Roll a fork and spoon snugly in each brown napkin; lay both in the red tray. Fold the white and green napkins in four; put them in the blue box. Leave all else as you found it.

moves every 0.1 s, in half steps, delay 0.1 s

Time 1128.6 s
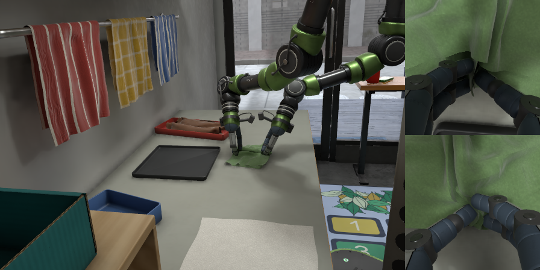C519 R551627549462591517526493596000t500496646i512507647m488517645e658545562 L524627556512599500476503403000t500511646i512493648m488494647e568540510

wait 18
R500500502500500498500 L500502500502500500500
R499494502501500498500 L500494500504500499500
R499488504503500497500 L500488500506498499500
R499484504506500499500 L500484502506498499500m500518491
R501484504506500499500 L500484502506498499500t500482491i500516492m500514493
R500484502506498499500 L500484502t500488495i500511495m500509496
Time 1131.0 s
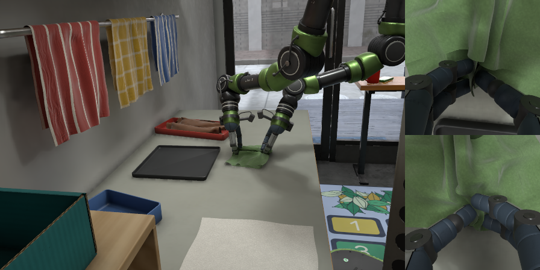C519 R551625549463591518526491596000t500496646i512507648m488516645e658545562 L524626556513599502477505403000t500511646i512493648m488494647e569541508

R500484502506498499500 L500484502506500499500
R499484502506498499500 L500484502505500497500
R499484504506500499500 L500484502505498497500i500512495
R499484504506500499500 L499486502506498499500
L499490502
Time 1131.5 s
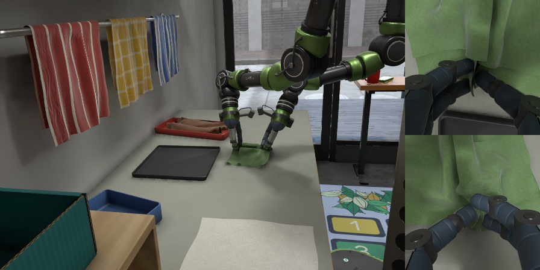C519 R551621549463590522525486596000t500496646i512507648m488516645e659545562 L524621556514599507478510403000t500511646i512493648m488494647e570542505

hold
hold
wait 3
L501504504
R499504504 L499506506
R497506507 L497508507
